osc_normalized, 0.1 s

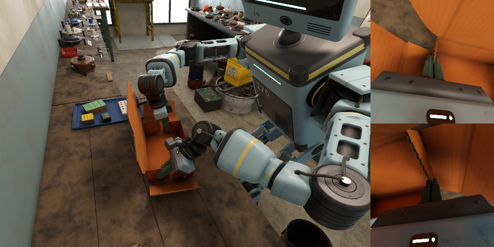R 548 -38 41, -27 3 -96, -8 -100 0, 2. L 619 188 46, 65 -5 -76, -8 -100 0, 2. Base. Camera 688 560 574, -27 -72 -64, -95 29 7

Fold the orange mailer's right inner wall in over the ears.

[0.000, 0.000, 0.000, 0.000, 0.000, 0.000, 1.00, -0.015, -0.003, -0.022, -0.006, -0.052, 0.002, 0.99, 0.000, 0.000, 0.000]
